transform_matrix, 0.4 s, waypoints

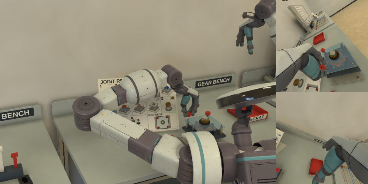R 720 -222 458, 0 0 -100, 100 0 0, 119, tips 21 -13 152, 30 130 154, 6 130 155. L 630 72 149, 1 -1 -100, -50 87 -2, 19, tips 22 -37 153, 34 -75 155, 9 -77 154. Base. Camera -960 575 959, 91 -14 -39, -14 -99 2
right matrix: 0.000 1.000 0.003 0.720 1.000 0.000 -0.001 -0.222 -0.001 0.003 -1.000 0.458; gripper: 0.119; thumb: 0.021 -0.013 0.152; index: 0.030 0.130 0.154; middle: 0.006 0.130 0.155
left matrix: -0.866 -0.499 0.009 0.630 -0.499 0.866 -0.014 0.072 -0.001 -0.016 -1.000 0.149; gripper: 0.019; thumb: 0.022 -0.037 0.153; index: 0.034 -0.075 0.155; middle: 0.009 -0.077 0.154
base: 0.000 0.000 0.000

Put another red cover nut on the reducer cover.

right matrix: 0.000 1.000 0.004 0.720 1.000 0.000 -0.001 -0.221 -0.001 0.004 -1.000 0.459
left matrix: -0.864 -0.503 0.017 0.631 -0.503 0.864 -0.016 0.073 -0.006 -0.022 -1.000 0.142; gripper: 0.004; thumb: 0.022 -0.049 0.150; index: 0.033 -0.068 0.153; middle: 0.009 -0.072 0.152
